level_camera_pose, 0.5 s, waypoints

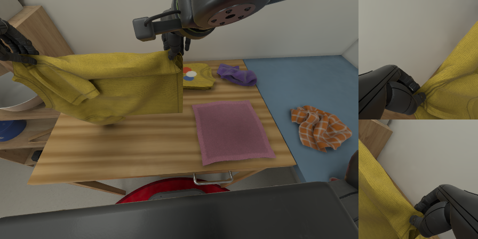R -16 184 289, -7 98 18, -33 -20 92, 0, tips 16 38 102, 18 50 106, 6 47 105, -10 40 102, -23 41 92. L -318 183 263, 2 98 20, -15 20 -97, 0, tips 18 -43 100, 16 -54 106, 3 -42 103, -10 -42 102, -24 -43 92. Base. Head -6 57. Camera 1265, 0 84 54, 100 0 0
R496546322493598518467480592000t500500500i500500500m500500500r500500500l500500500 L420546316502598520485520403000t500500500i500500500m500500500r500500500l500500500 B500500500 E500500

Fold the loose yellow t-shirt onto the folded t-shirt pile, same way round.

R507542322493598520467479592000t502528482i498476488m498488494 L431542315503598520485521403000t501477485i501527489m501506496 E500499
